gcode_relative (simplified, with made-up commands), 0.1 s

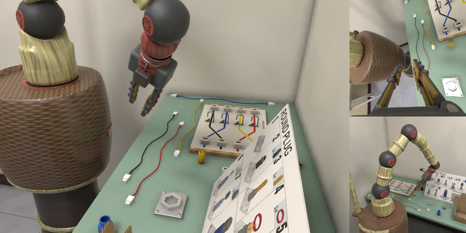R 350 -202 230, -29 53 -80, 84 -26 -47, 32. Camera 468 -887 531, -4 89 -45, 100 4 0

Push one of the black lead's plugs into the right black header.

G91 G1 X-2.8 Y-0.3 Z-6.4 A-3.4 B1.9 C1.0 S32.4
